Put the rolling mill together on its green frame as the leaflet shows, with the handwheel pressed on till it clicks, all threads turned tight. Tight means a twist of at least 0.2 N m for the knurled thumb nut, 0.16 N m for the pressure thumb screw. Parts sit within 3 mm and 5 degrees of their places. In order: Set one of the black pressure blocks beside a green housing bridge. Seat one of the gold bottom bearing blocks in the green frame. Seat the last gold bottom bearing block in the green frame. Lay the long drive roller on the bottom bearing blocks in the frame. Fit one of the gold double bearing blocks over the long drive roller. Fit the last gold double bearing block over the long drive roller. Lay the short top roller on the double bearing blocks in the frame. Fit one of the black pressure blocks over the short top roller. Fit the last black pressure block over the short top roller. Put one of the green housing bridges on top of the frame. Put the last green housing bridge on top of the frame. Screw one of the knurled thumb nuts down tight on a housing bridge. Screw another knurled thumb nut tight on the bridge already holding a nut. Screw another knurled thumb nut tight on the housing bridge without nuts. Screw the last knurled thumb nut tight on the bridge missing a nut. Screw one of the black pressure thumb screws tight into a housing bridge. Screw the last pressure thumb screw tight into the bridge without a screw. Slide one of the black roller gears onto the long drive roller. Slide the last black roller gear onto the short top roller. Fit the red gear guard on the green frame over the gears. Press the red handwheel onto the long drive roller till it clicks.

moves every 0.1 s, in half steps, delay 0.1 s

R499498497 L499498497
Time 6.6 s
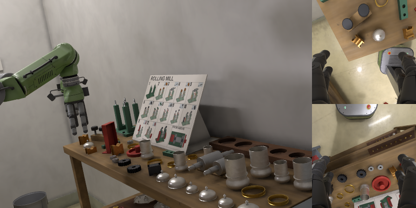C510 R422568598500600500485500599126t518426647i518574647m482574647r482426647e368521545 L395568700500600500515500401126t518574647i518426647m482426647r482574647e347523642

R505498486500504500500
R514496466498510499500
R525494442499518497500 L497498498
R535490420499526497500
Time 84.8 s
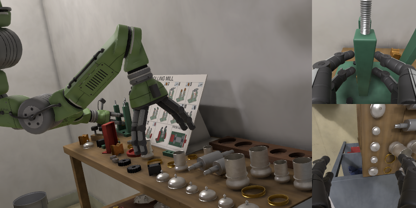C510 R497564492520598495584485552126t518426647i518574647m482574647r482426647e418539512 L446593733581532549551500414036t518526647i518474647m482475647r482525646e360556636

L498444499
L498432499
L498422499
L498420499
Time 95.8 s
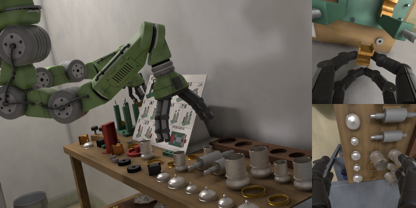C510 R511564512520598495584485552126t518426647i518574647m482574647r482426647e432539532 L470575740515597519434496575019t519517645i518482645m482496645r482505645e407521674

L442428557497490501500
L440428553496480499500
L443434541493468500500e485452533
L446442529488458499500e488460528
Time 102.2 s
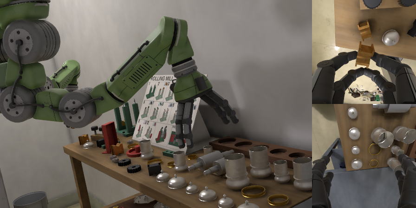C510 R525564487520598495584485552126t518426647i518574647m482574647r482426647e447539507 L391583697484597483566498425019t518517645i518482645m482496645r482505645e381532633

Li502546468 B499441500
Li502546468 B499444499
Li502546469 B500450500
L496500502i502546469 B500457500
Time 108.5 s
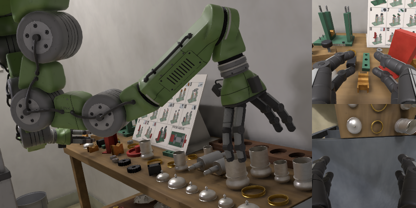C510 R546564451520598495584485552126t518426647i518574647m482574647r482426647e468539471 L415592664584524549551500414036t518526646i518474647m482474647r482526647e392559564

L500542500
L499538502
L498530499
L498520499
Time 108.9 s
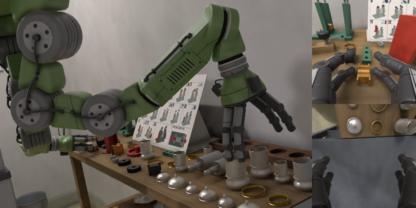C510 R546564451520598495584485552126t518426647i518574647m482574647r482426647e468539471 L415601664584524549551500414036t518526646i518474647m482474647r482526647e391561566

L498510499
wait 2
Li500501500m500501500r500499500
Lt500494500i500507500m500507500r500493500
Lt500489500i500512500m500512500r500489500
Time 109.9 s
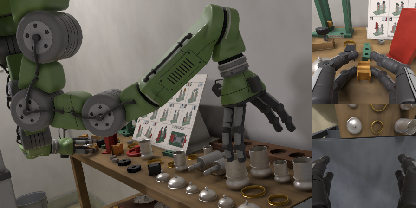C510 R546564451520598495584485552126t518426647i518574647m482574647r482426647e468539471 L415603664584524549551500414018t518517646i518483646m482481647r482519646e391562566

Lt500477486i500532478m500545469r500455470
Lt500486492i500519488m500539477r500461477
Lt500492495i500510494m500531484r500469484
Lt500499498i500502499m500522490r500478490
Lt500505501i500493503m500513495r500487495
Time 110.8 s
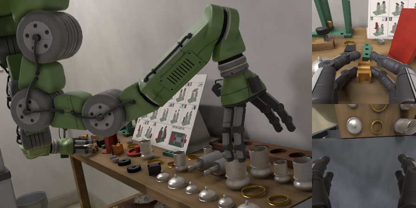C510 R546564451520598495584485552126t518426647i518574647m482574647r482426647e468539471 L415603664584524549551500414018t518518645i518485644m482482646r482519646e391562566

Lt500471482i500539472m500546468r500454468
L498496499t500481488i500526481r500455469
L498488499t500487492i500518489m500540476r500461476
L498478499t500493496i500510495m500532483r500469484
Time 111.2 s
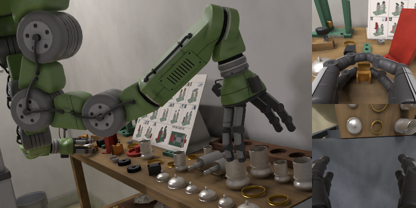C510 R546564451520598495584485552126t518426647i518574647m482574647r482426647e468539471 L415602664584524549551500414000t518508640i518498638m482483645r482517645e391562566

L498464499t500500499i500501500m500524490r500477490
L498454499t500506502i500492504m500514495r500486495
L498452499t500512504i500483507m500504499r500496499
L498458499t500511504i500484506m500504499r500497499
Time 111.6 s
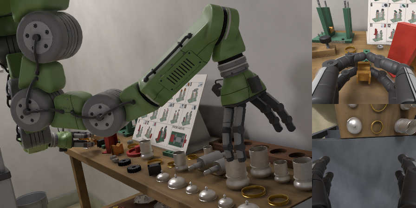C510 R546564451520598495584485552126t518426647i518574647m482574647r482426647e468539471 L415594664583525549551500414002t518512642i518494641m482482646r482518646e392560565

L498474499t500494498i500507496m500522491r500479491
L498490499t500476488i500531481m500539477r500462478
Lt500470483i500539473m500546468r500454469
Lt500481488i500526482
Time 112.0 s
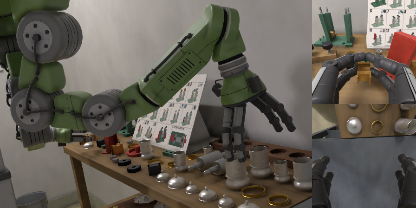C510 R546564451520598495584485552126t518426647i518574647m482574647r482426647e468539471 L415590664584524549551500414000t518508640i518498638m482483646r482518645e392559564

Lt500488493i500517490m500539476r500460476
Lt500494497i500509496m500532484r500468484
Lt500501500i500501500m500523490r500477490
Lt500507502i500492504m500514495r500486495
L500486500t500513504i500483507m500504499r500496499
L499470502t500510504i500485506m500505499r500495499
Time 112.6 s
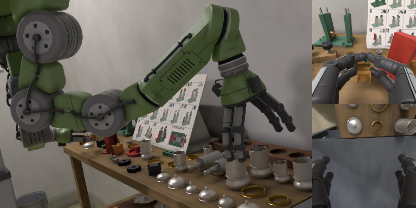C510 R546564451520598495584485552126t518426647i518574647m482574647r482426647e468539471 L415590664584524549551500414000t518511641i518496639m482482646r482518646e392559564

L498450499t500491497i500510495m500525489r500475489
L497432498t500474487i500534479m500542475r500459475
L499416502t500471483i500538473m500546467r500454468
L504408505t500483489i500524483m500545469r500455469
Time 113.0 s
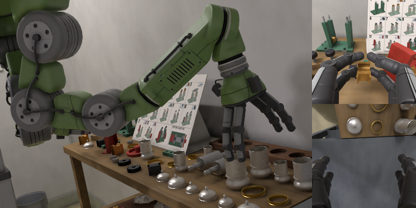C510 R546564451520598495584485552126t518426647i518574647m482574647r482426647e468539471 L415580664583524549551500414000t518508640i518497638m482483646r482518646e393556563

L513414513t500489494i500515491m500538477r500462478
L519426522t500496498i500507497m500530485r500470485
L527440531t500502501i500498501m500521491r500478491
L535452541500500500500t500508503i500489505m500512496r500488496
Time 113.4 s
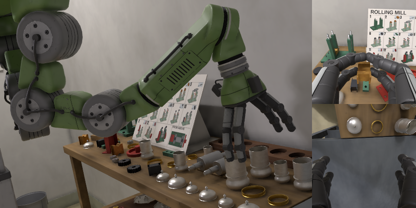C510 R546564451520598495584485552126t518426647i518574647m482574647r482426647e468539471 L418562667584524549551500414000t518509640i518498638m482483646r482518646e392553564

L544466552t500513504i500481507m500503499r500497499
L555478562t500502501i500496502m500516494r500485494
L564488570500498500500t500484492i500521488m500534482r500466482
L568496578t501470483i500539472m500547467r500453468
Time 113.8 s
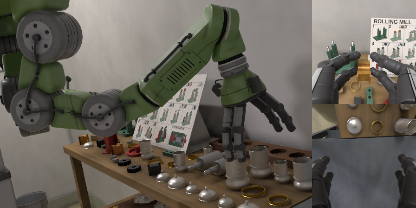C510 R546564451520598495584485552126t518426647i518574647m482574647r482426647e468539471 L428555678584525549550500414018t518519644i518485644m482482646r482519646e391551573

L571500580501498503500t501477487i500531478m500546468
L571500580t500486493i500519488m500541474r500458474
L568500578t500492496i500511494m500534481r500466481
L564502573t500499499i500503499m500526487r500474488
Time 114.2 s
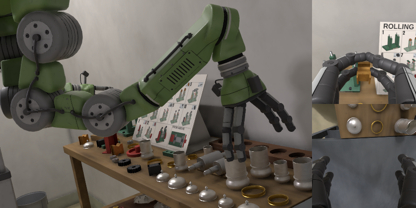C510 R546564451520598495584485552126t518426647i518574647m482574647r482426647e468539471 L444554695583526549550500414000t519508640i518498638m482483646r482517645e392550588

L557504563499496502500t500505502i500495503m500517493r500483494
L546506550t500512504i500486506m500507498r500493498
L528510534t500513505i500483507m500503499r500497499
L513514516502498501500t500500501i500499500m500516494r500484494
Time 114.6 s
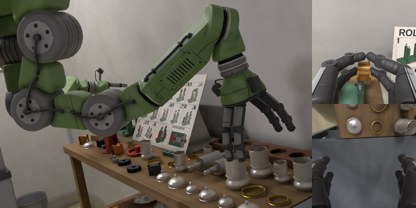C510 R546564451520598495584485552126t518426647i518574647m482574647r482426647e468539471 L457555709583526549551500414005t519514642i518493641m482482646r482518646e397546602

L504526505t500481491i500524486m500534482r500466482
L500538500t500468482i500540472m500547468r500454468
L498538499t500477486i500530479
L498532499t500485492i500519489m500542474r500459474
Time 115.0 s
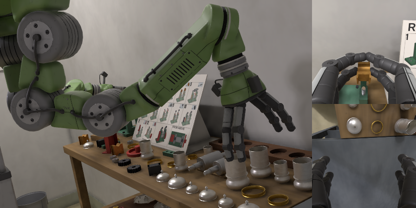C510 R546564451520598495584485552126t518426647i518574647m482574647r482426647e468539471 L459561712583526550552500414000t519508640i518498637m482483646r482517646e398547604

L498520499t500492496i500511495m500534481r500466482
L499508497t500498499i500503500m500526488r500474488
Lt500505501i500495503m500517493r500483493
Lt500511504i500486506m500507498r500493498
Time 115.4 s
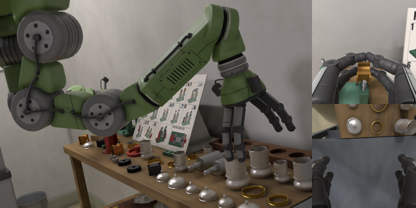C510 R546564451520598495584485552126t518426647i518574647m482574647r482426647e468539471 L459566712582526550552500415000t519509641i518498638m482483646r482517646e398549604

Lt500512504i500483506m500503499r500497499
Lt500501501i500497501m500514495r500486495
Lt500482492i500522488m500533483r500468484
Lt500469483i500539473m500546468r500454469
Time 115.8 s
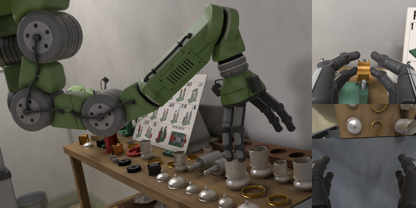C510 R546564451520598495584485552126t518426647i518574647m482574647r482426647e468539471 L459566712582526550552500415019t519519644i518485644m482481646r482519646e398549604

Lt500476486i500532478m500546468r500454469
Lt500485491i500520487m500542473r500458473
Lt500491496i500512494m500535481r500465481
Lt500498498i500504498m500527487r500473487
Lt500504502i500496503m500518493r500482493
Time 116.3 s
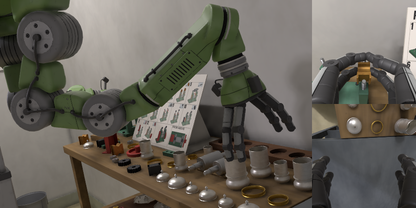C510 R546564451520598495584485552126t518426647i518574647m482574647r482426647e468539471 L459566712582526550552500415000t519508641i518498638m482483646r482518646e398549604

Lt500510504i500487506m500508498r500492498
Lt500512504i500483507m500503499r500497499
Lt500502500i500497501m500514495r500486495
Lt500483492i500522488m500533483r500468483
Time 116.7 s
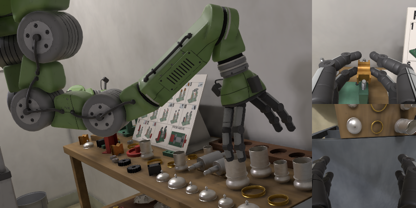C510 R546564451520598495584485552126t518426647i518574647m482574647r482426647e468539471 L459566712582526550552500415018t519519644i518485644m482481646r482519646e398549604

Lt500470483i500539472m500546468r500454468
Lt500476486i500531477m500546468r500454468
Lt500485491i500520486m500542472r500458473
Lt500491496i500512494m500535481r500465481
Lt500498499i500504499m500527488r500473488
L501494498497502505500t500504502i500495503m500518493r500482493
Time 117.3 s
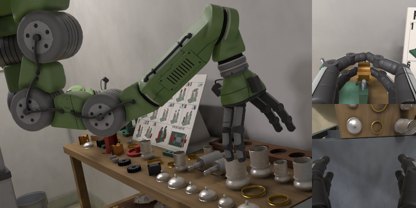C510 R546564451520598495584485552126t518426647i518574647m482574647r482426647e468539471 L459566712582526550552500415000t519508640i518498638m482483646r482518645e398549604

L501494498493502510500t500510504i500487506m500508498r500492498
Lt500513504i500483506m500503499r500497499
L498496499t500502501i500497501m500514495r500486495
Lt500483492i500522488m500533483r500468484
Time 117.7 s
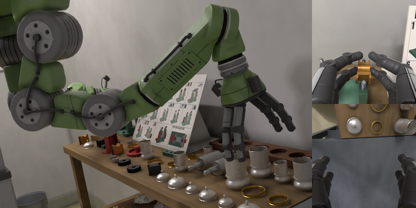C510 R546564451520598495584485552126t518426647i518574647m482574647r482426647e468539471 L459566712582532549551500414015t519518644i518487644m482482647r482519646e398547605

Lt500469483i500539473m500546468r500454469
Li500532477r500454468
Lt500485492i500520487m500542473r500458473
L499496497t500491495i500512493m500535480r500465480
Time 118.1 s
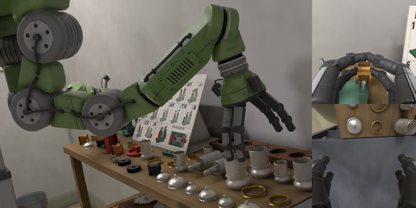C510 R546564451520598495584485552126t518426647i518574647m482574647r482426647e468539471 L459566712582532549551500414000t519508640i518498637m482483646r482518646e398547605

Lt500498498i500504498m500527487r500473487
Lt500504502i500495503m500518493r500482493
Lt500510504i500486506m500508497r500492497
Lt500512505i500483507m500503499r500497499
Lt500502501i500497502m500514495r500486495
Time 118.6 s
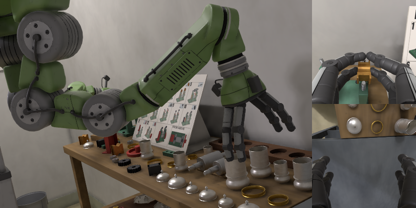C510 R546564451520598495584485552126t518426647i518574647m482574647r482426647e468539471 L459566712582532549551500414004t519513642i518493641m482482646r482519646e398547605

Lt499483492i500522488m500532484r500467484
Lt499469482i500540472m500546468r500454468
Lt500476486i500532477m500546468r500454469
Lt500486492i500520487m500542473r500459474
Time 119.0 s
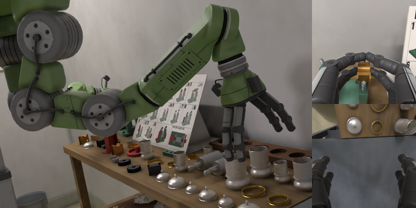C510 R546564451520598495584485552126t518426647i518574647m482574647r482426647e468539471 L459566712582532549551500414000t518508640i518498638m482483646r482517646e398547605

Lt500492496i500511494m500534481r500466482
Lt500498499i500503499m500526488r500474488
Lt500505502i500495503m500517493r500483494
Lt500511504i500486506m500507498r500493498
Lt500512504i500483507m500503499r500497499
L498496496498500503500t500495498i500506497m500523490r500477490
